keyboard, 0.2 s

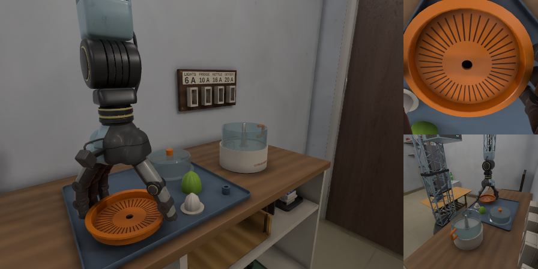R -159 251 384, 0 100 -1, -97 0 24, 152, tips 0 -95 174, 30 78 179, 0 82 178, -30 77 178. Camera 1100, 0 25 97, 100 1 0

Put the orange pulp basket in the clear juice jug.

> d19 r31 w21 x13 thumb 0 1 0
